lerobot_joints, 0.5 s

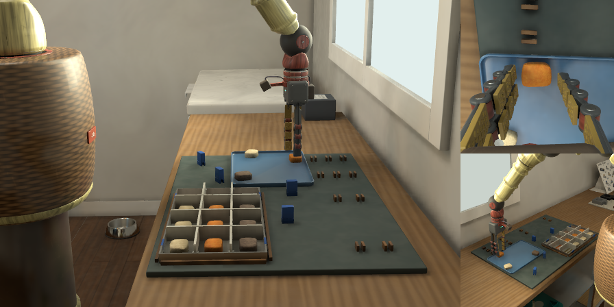R joints -22 54 31 58 0 37 15, 677 255 59, 0 -1 -100, 12 -99 1, 52. Torso joints 423. Camera 583 -1283 487, -5 96 -28, 100 5 -2
{"j1.pos": -21.6, "j2.pos": 53.8, "j3.pos": 30.7, "j4.pos": 58.4, "j5.pos": -0.5, "j6.pos": 36.7, "j7.pos": 15.2, "grip.pos": 39, "t1.pos": 423.0}

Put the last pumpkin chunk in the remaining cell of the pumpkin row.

{"j1.pos": -21.6, "j2.pos": 55.4, "j3.pos": 30.9, "j4.pos": 57.5, "j5.pos": -0.5, "j6.pos": 35.4, "j7.pos": 15.2, "grip.pos": 29, "t1.pos": 423.0}
